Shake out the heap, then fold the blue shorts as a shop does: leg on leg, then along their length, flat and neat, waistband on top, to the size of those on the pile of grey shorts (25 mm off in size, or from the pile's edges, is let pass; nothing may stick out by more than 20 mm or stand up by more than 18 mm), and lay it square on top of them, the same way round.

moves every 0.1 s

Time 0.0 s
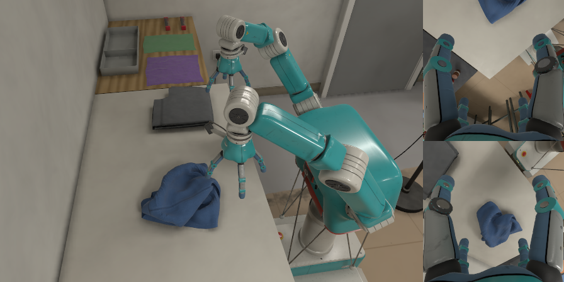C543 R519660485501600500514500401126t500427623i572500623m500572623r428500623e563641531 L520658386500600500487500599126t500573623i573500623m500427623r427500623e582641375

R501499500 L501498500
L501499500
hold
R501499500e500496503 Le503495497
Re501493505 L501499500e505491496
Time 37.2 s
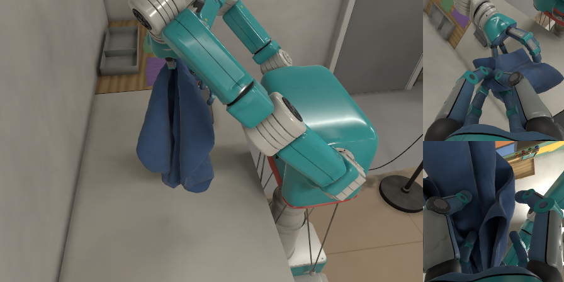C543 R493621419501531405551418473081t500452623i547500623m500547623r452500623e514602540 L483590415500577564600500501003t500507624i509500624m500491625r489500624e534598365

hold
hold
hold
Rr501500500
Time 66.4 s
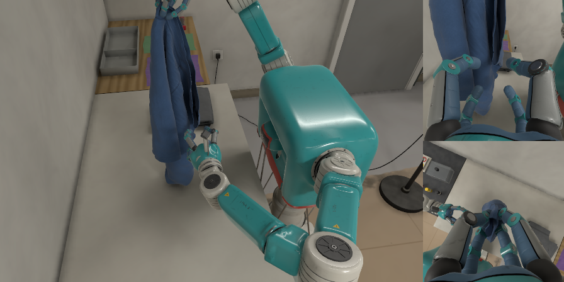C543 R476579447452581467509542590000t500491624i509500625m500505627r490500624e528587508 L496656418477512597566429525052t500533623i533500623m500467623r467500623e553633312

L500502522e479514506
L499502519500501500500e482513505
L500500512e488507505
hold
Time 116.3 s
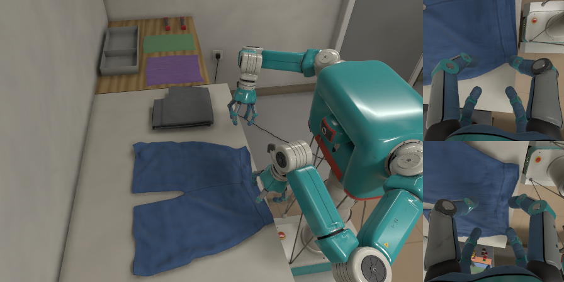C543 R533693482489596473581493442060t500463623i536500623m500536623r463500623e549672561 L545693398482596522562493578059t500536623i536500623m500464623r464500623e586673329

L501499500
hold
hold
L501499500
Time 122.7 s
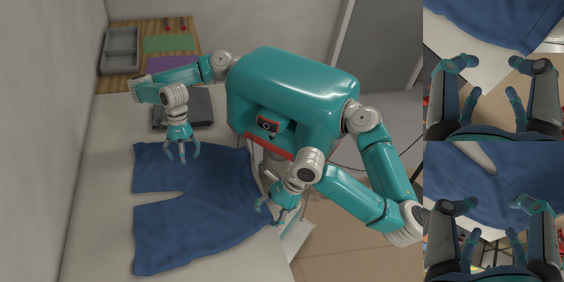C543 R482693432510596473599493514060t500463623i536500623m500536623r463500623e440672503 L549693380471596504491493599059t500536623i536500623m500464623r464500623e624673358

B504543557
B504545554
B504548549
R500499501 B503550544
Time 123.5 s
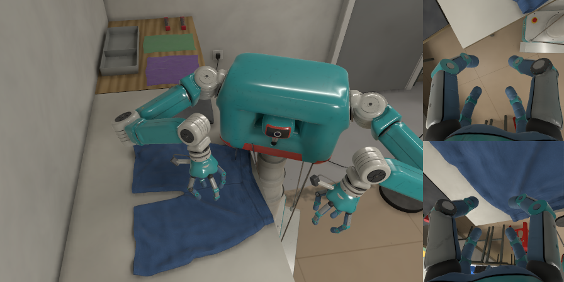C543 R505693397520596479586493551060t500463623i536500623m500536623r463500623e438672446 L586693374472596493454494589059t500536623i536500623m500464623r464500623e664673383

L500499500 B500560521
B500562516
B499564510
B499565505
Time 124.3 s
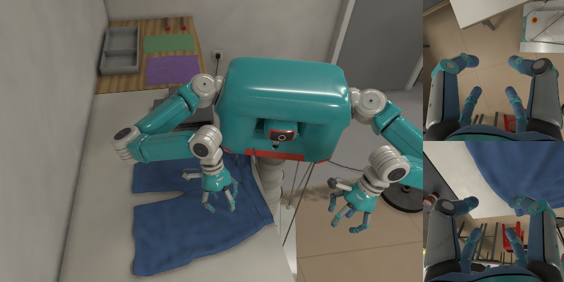C543 R512693389522596481581493559060t500463623i536500623m500536623r463500623e442672427 L595693374473596490446493584059t500536623i536500623m500464623r464500623e674673393

L499498502
hold
L501499500
hold
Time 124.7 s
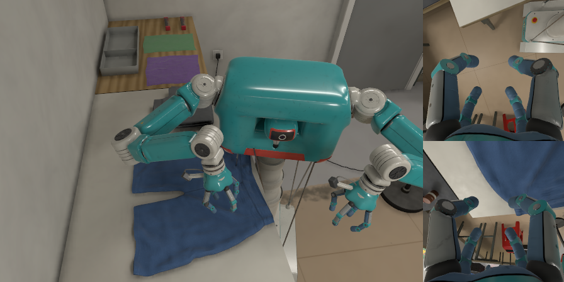C543 R514693388522596482579493561060t500463623i536500623m500536623r463500623e443672426 L598693375473596489443494582059t500536623i536500623m500464623r464500623e675673395

hold
hold
hold
hold
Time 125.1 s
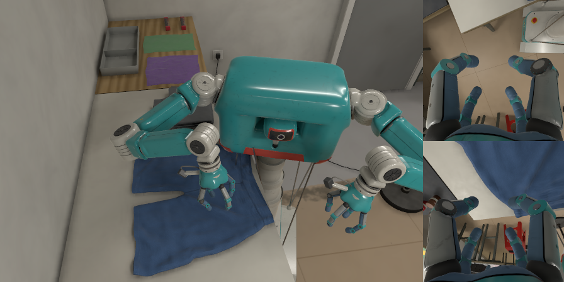C543 R510693390522596481581493558060t500463623i536500623m500536623r463500623e441672431 L594693374473596490447494584059t500536623i536500623m500464623r464500623e672673391

hold
R491499495501498502500e494492504 L492500505501497499500 B500500498
R479501489502496503500e489486509 L482501510502495497500e483493489
R469502487502496503500e488488511 L473502512502494496500e478486487
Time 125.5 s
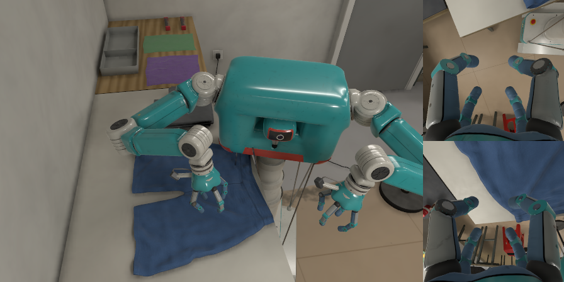C543 R503694387520597483580494560060t500463623i536500623m500537623r463500623e438668433 L588694375476597491443494582059t500536623i536500623m500464623r464500623e667672387

R474502483502495503500 L479504513502492496500e477488488
R479500485502493504500 L484503517503491496500e477489489
R474502484502493505500 L479503515503491496500e476487490
R470504482502494505500 L476505513503491496500e472489490
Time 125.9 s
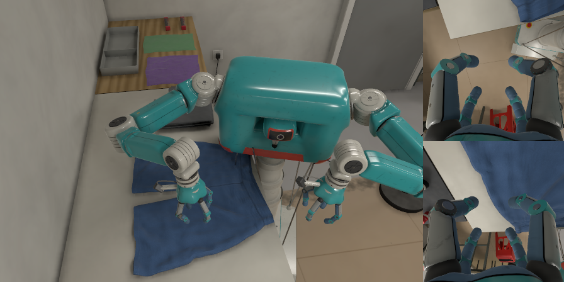C543 R493695380515598488574497568060t500463623i536500623m500537623r463500623e437667434 L579696382483598492432494573059t500536623i536500623m500464623r464500623e658666383

R471504483503494505500 L477506514503490495500e470490491
R471503484503494505500 L476506515503490495500e468488492
R471503484502493505500e500491499 L475506514503491495500e468491493
R471506484502493505500e500488498 L476508514504491495500
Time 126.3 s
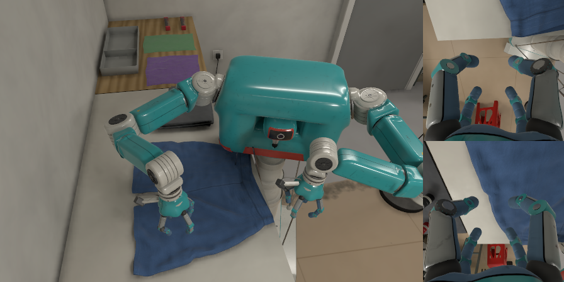C543 R480698373509599494567499574060t500463623i536500623m500537623r463500623e437664434 L569700388492600495422497562059t500536623i536500623m500464623r464500623e645662380

R471505483502493505500 L476507513503490496500
R472505484503494505500 L477507513503490496500
R473506485503494504500 L478509513503491496500e472496499
R475507486502494504500 L480511511502493496500e475491500
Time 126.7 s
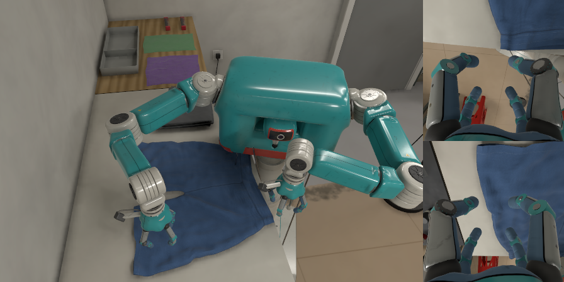C543 R468701366503600499559499580060t500463623i536500623m500537623r463500623e439662432 L560704393498600499414499551059t500536623i536500623m500464623r464500623e631662379

R476509487501495504500 L482513509501495497500e479496501
R479512488500497503500 L484516508
R482518490500499501500 L486519507
R483522491 L488520506
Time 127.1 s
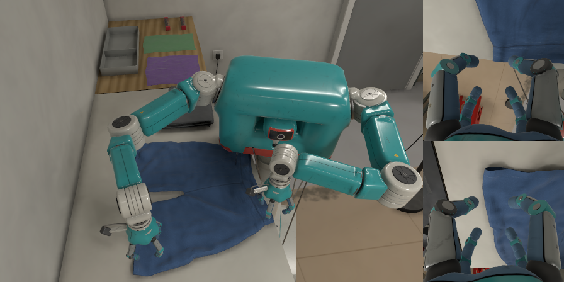C543 R459708361500600500556500583060t500463623i536500623m500537623r463500623e440663430 L553712396500600500412501548059t500536623i536500623m500464623r464500623e623663380

R484522492 L489519506
R486522493 L490519506
R488520494 L491517505
R493511497 L494510503
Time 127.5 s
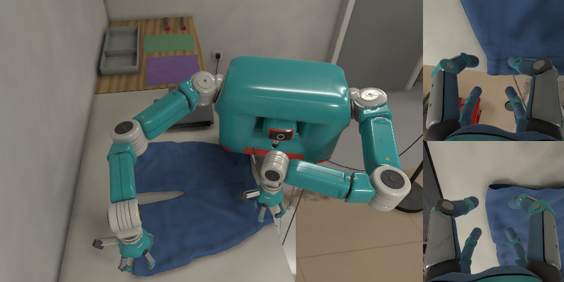C543 R453717358500600500556500583060t500463623i536500623m500537623r463500623e442667429 L549720398500600500412501548059t500536623i536500623m500464623r464500623e619667381

hold
R500498501
hold
R500500500
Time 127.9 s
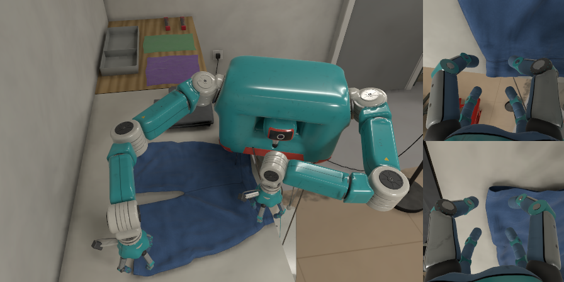C543 R452718357500600500556500583060t500463623i536500623m500537623r463500623e442667429 L548720398500600499412500548059t500536623i536500623m500464623r464500623e618668381

R502503501 L500503500500499500500
R504507501500501500500 L500507499
R504511501 L500509499500498500500
R504512501500501500500 L500510499
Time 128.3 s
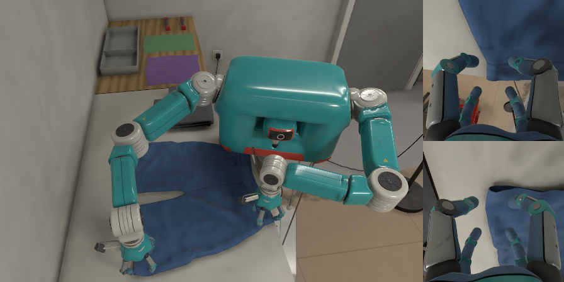C543 R454722357500600500557500582060t500463623i536500623m500537623r463500623e442669429 L548724398500600500411500546059t500536623i536500623m500464623r464500623e618670382

R504513501500502500500 L499511500500499500500
R504513501 L499511500500499500500
R503514501500501500500 L499511500500498500500
R503513501500501500500 L500512499
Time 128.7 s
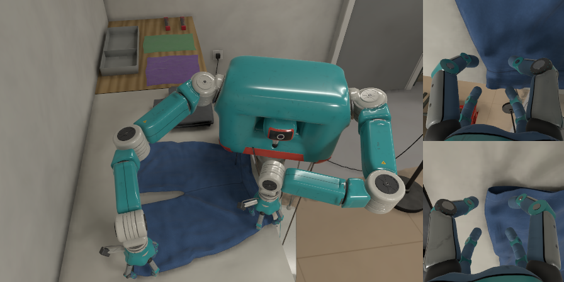C543 R455728358500600500559500581060t500463623i536500623m500537623r463500623e443672429 L548729397500600500410500544059t500536623i536500623m500464623r464500623e618673382

R503513501500502500500 L500511500500499501500
R502512501 L500510501500499501500
R501511501 L500510501500499500500
R500510500 L500508500
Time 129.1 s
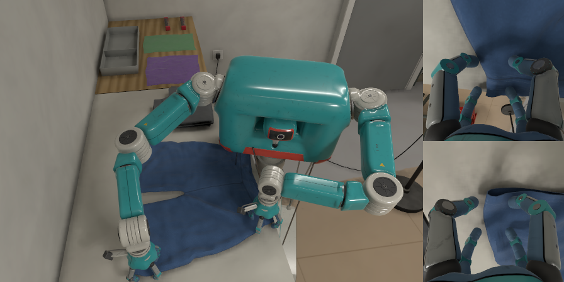C543 R456734358500600500560500580060t500463623i536500623m500537623r463500623e444675429 L548734397500600500410500543059t500536623i536500623m500464623r464500623e618676383

L500504501
R500501501
hold
L500501500
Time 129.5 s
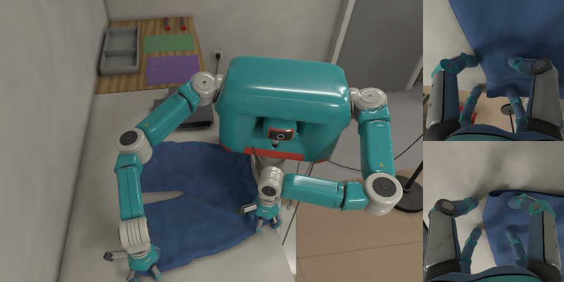C543 R456735358500600500560500580060t500463623i536500623m500536623r463500623e444676429 L548734397500600500410500543059t500536623i536500623m500464623r464500623e618676383

hold
hold
Rt500504500i496500500m500495500r504500500 Lt500496500i496500500m500504500r504500500
Rt500505500i495500500r505500500 Lt500495500i495500500m500505500r505500500
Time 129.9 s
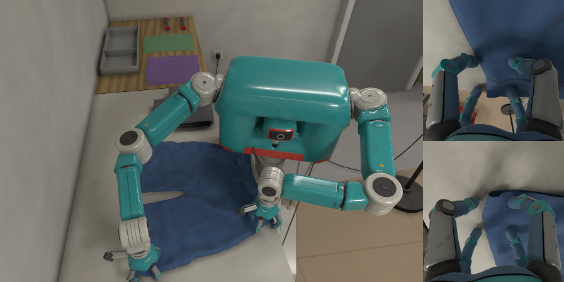C543 R456735358500600500560500580057t500465623i535500623m500535623r465500623e444676429 L548734397500600501410500543056t500535623i535500623m500465623r464500623e618676383

Rt500505500i495500500m500495500r505500500 Lt500495500i495500500m500505500
Rt500505500i495500500m500495500r505500500 Lt500495500i495500500m500505500
Rt500505500i495500500m500494500r505500500 Lt500495500i495500500m500505500r504500501
Rt500505500i495500500r505500500 Lt500495500i495500500m500505500
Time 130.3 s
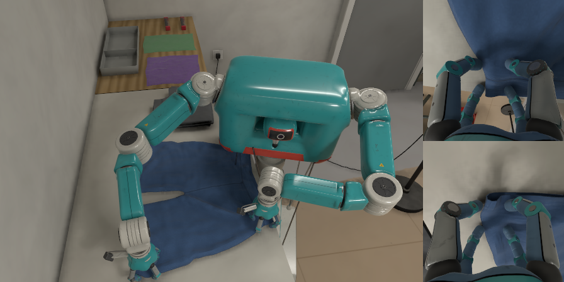C543 R456735358500600500560500580045t500472623i529500623m500530624r471500623e444676429 L548734397500600501410500543046t500530623i529500623m500471623r466500623e618676383

Rt500505500i495500500m500494500r505500500 Lt500494500i495500500m500505500r504500500
Rt500505500i495500500m500494500r505500500 Lt500494500i495500500m500505500r505500500
Rt500505500i495500500m500494500r505500500 Lt500494500i495500500m500505500r505500500
Rt500505500i495500500m500494500r505500500 Lt500494500i495500500m500505500
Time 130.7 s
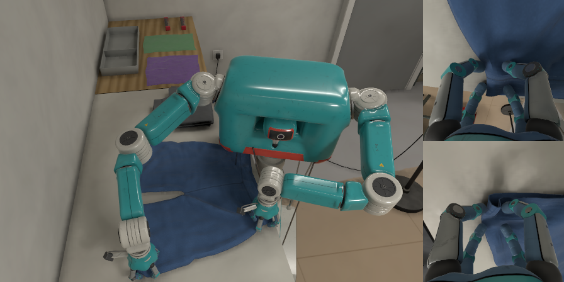C543 R456735358500600500560500580034t500477623i524500623m500524624r476500623e444676429 L548734397500600500410499543035t500525624i524500623m500476623r469500623e618676383

Rt500505500i495500500m500494499r505500500 Lt500493499i494500500m500505500r505500500
Rt500505500i495500500m500493499r505500500 Lt500493499i494500500m500505500r505500500
Rt500505500i494500500m500493499r505500500 Lt500493499i494500500m500505500r505500500
Rt500505500i494500500m500494500r505500500 Lt500494500i494500500m500506500r505500500
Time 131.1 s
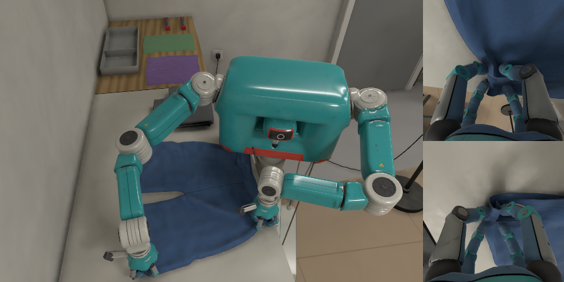C543 R456735358500600500560500580022t500483623i519500624m500519623r481500623e444676429 L548734397500600500410499543025t500519624i518500624m500481624r472500623e618676383

Rt500505500i494500500m500495500r505500500 Lt500494500i494500500m500506500r505500500
Rt500505500i494500500m500494500r505500500 Li494500499m500506499r505500500
Rt500505500i494500500m500493500r506500500 Lt500499499i494500499m500506499r505500500
Rt500506499i493500499m500493499r506500499 Li494500500m500506500r506500500
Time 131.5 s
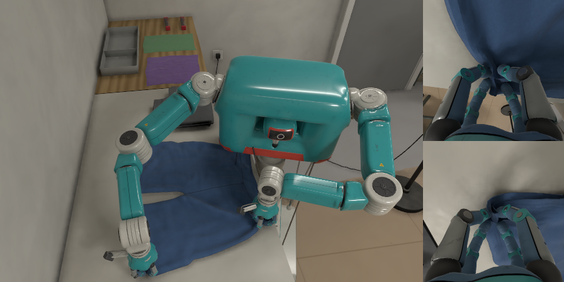C543 R456735358500600500560500580014t500488624i514500624m500515625r486500624e444676429 L548734397499600500410499543017t500517624i512500623m500487623r474500623e618676383

Rt500506499i493500499m500492498r506500499 Li495500500m500505500
Rt500507499i493500499m500491498r507500499 Li494500500m500506500r506500500
Rt500502499i493500499 Li493500499m500507499r500500499
Ri497500499m500497499r508500499 Li493500500m500506499
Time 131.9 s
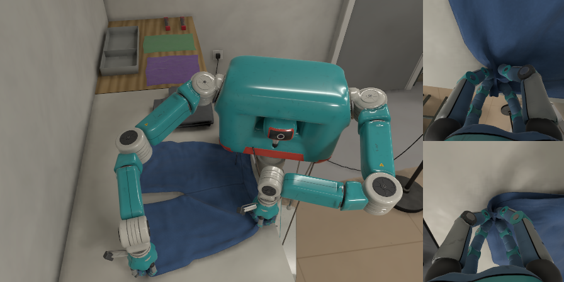C543 R456734358500600500560500580011t500489625i511500625m500513625r489500625e444676429 L548734397500600500410500543013t500518624i507500624m500492624r476500623e618676383

Ri498500498m500497498r509500498 Li492500501m500508501r499500500
Rr510500500 Li492500500m500508501
Rt500509495i487500493m500486493r512500493 Li496500499m500509499
Rt500520488i472500482m500472482r526500480 Lt500488494i481500487m500521485r516500493
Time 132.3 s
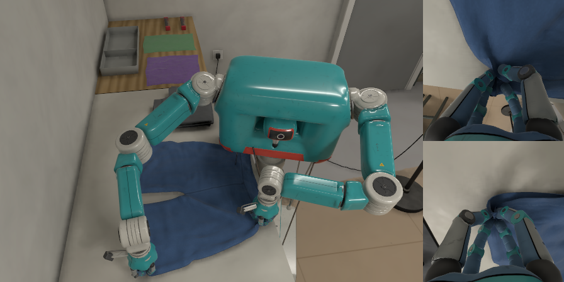C543 R456734358500600500560500580008t500490624i510500624m500511624r493500626e444676429 L547734397499600500410500543011t500518623i504500627m500493628r475500623e618676383

Rt500528479i461500467m500462467r536500463 Lt500477486i465500471m500535468r531500482
Rt500529477i460500462m500460462r537500460 Lt500472480i456500456m500542453r538500472
Ri460500463m500461463r537500461 Lt500475482i458500459m500543456r529500478
Lm500543457r523500482
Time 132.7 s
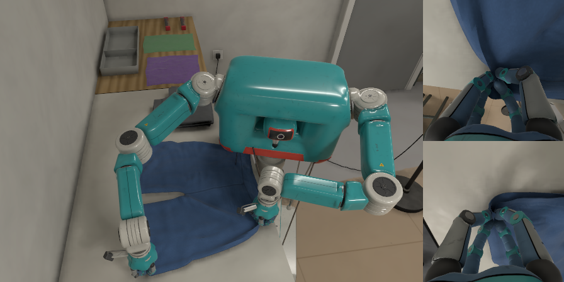C543 R456735358500600500560500580005t500491623i509500623m500510623r494500624e444676429 L548734397500600499410500543005t500512621i502500625m500494626r490500617e618676383

Li458500459
Lm500544457r523500483
hold
hold
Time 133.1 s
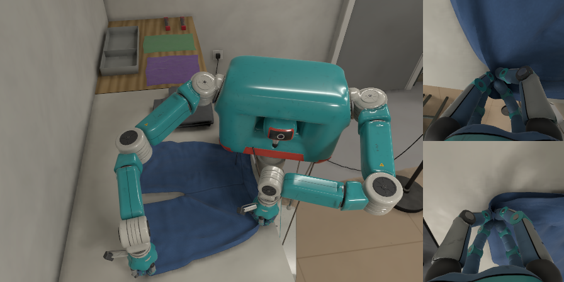C543 R456735358500600500560500580005t500491623i509500623m500510623r494500624e444676429 L548734397500600500410500543005t500512621i502500625m500494626r490500617e618676383

R499492503 L501498502i457500458r523500482
R498483505 L500494504
R497476506 L499489504
R497473507 L499486505m500545456
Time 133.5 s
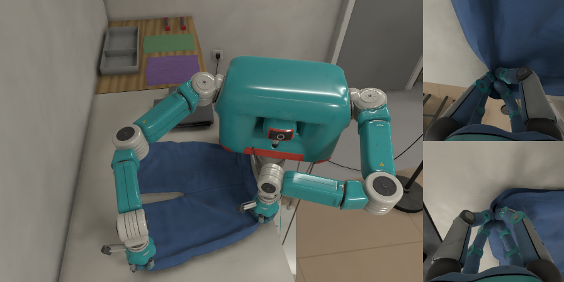C543 R455728360500600500560500580005t500491623i509500623m500509623r494500624e442673430 L547731398500600500410500543005t500512621i502500626m500494626r490500617e618675382

R497473509 L499485504
R497474510 L498486505
R495474512 L497487506
R494474514 L496487507500501500500
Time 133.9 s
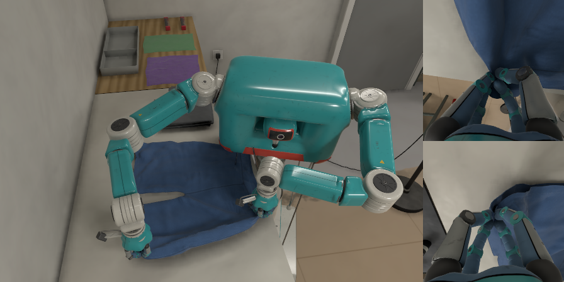C543 R453717364500600500560500580005t500491623i509500623m500509623r494500624e438668434 L546726400500600500410500543005t500512621i502500626m500494627r490500617e616672382

R493475516 L495488508500502500500
R493476517 L494489509500503500500r523500482
R492476518 L493490510
R492476519 L492490510500502500500
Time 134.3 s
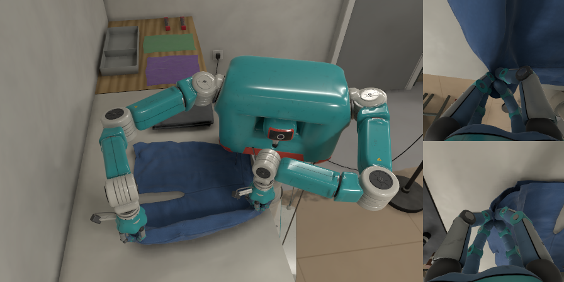C543 R450707371500600500560500580005t500491623i509500623m500509623r494500624e433663440 L543722403500600500411500546005t500512621i502500626m500494627r490500617e613669383

R491476520 L492490510500502500500
R491477520 L492490510500502500500
R491478519 L492491510500502500500
R491479519 L492492510500502500500
